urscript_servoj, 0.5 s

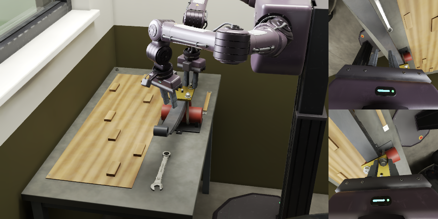R joints 104 21 -112 115 -69 5 116, 379 -43 172, 0 0 -100, -92 39 0, 29. L joints 123 66 -123 112 -81 25 9, 406 286 252, -14 -20 -97, 83 -56 0, 29. Torso joints 774. Base. Camera 149 1667 988, 17 -86 -48, -98 -19 -1
servoj([1.8226, 0.3625, -1.9510, 2.0077, -1.2078, 0.0876, 2.0212]) # right
rq_move(188) # right
servoj([2.1523, 1.1470, -2.1390, 1.9478, -1.4154, 0.4438, 0.1623]) # left
rq_move(188) # left
set_torso([0.774])
set_base([0.000, 0.000, 0.0000])

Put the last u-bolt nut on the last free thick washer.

servoj([1.9835, 0.5270, -2.0302, 2.0257, -1.1941, 0.2000, 1.8690]) # right
rq_move(181) # right
servoj([2.1527, 1.1444, -2.1380, 1.9473, -1.4158, 0.4451, 0.1639]) # left
set_base([0.000, 0.000, 0.0001])
